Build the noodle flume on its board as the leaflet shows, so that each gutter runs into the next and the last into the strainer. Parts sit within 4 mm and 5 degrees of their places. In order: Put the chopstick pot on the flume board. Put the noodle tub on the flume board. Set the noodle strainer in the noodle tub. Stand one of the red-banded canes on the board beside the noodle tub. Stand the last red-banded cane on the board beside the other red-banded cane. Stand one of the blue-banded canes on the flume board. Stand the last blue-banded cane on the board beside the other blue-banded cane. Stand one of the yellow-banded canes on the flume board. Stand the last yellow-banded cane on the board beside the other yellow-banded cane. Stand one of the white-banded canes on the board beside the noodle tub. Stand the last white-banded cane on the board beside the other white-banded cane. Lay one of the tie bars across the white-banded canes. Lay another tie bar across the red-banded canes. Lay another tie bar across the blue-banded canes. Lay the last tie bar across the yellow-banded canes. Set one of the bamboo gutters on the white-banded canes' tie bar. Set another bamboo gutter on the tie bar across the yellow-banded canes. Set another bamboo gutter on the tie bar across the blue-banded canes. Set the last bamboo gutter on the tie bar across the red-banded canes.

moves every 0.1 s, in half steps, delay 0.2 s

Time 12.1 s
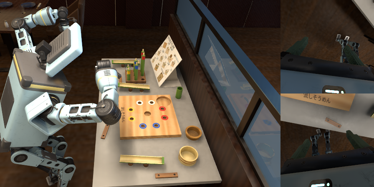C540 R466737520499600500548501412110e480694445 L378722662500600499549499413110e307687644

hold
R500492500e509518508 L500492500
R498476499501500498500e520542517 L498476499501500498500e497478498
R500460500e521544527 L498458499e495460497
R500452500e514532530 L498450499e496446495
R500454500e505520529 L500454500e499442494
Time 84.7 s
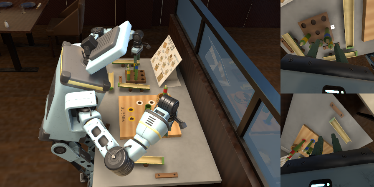C540 R552725442511598514448518416026e496704386 L515752645500600500455500411045e439705662

L500552500
L499546502
L499534502
L500518500
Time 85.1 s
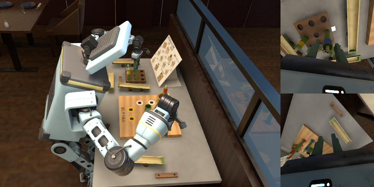C540 R552725442511598514448518416026e496704386 L515763645500600500456500410045e438708662

L500506500
hold
L500500500500500500460
L500500500500500500460
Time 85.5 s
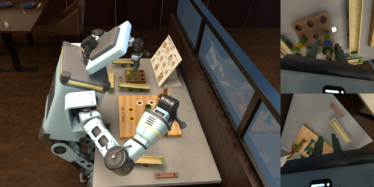C540 R552725442511598514448518416026e496704386 L515767645500600500456500410045e438710662

L500500500500500500462
hold
hold
hold
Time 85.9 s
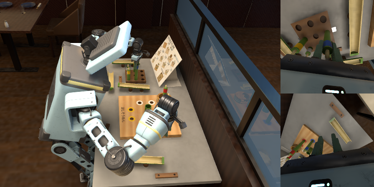C540 R552725442511598514448518416026e496704386 L515767645500600500456500410025e438710662

L500482500
L500464500
L501446498
L500440496
L503440476e511478497
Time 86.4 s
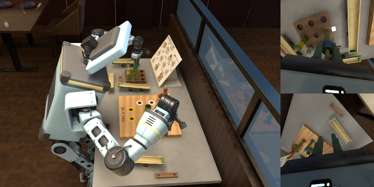C540 R552725442511598514448518416026e496704386 L515762645500600500456500410025e438709662

L504446453
L507450429
L507458410
L509464399
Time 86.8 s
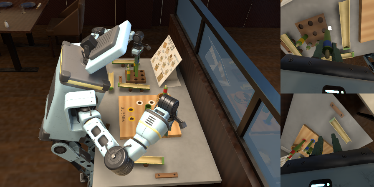C540 R552724442512598514448518416026e496703386 L515749638500600500456500410025e440705661

L508472397e556484483
L507478394e557484481
L506482393e564482474
L507486391
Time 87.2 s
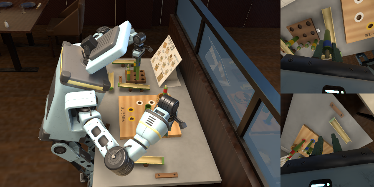C540 R552725442511598514448518416026e496704386 L516742617500600501456501410025e450702659

L507492391499502502500
L506496393
L507498394
L507500394e572488446
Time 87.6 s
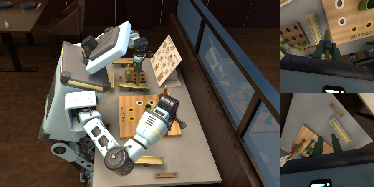C540 R552725442511598514448518416026e496704386 L517740593500600501456501410025e465699652

L507502391e570486440
L508504392e567484434
L510504393
L510506393498500499500
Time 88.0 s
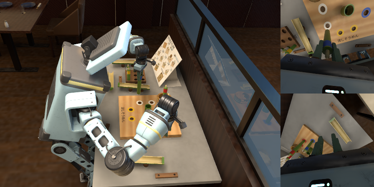C540 R552725442511598514448518416026e497704386 L518740570499600501456501410025e480697640

L510510393
L515510394
L516510395
L518514396e540496405
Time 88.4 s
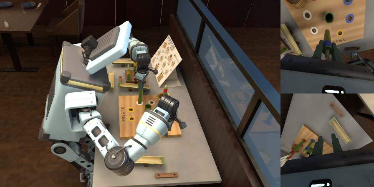C540 R552725442511598514448518416026e496704386 L521742547500600501456500410025e494695623

L519518398
L519526406
L516534421
L513534449
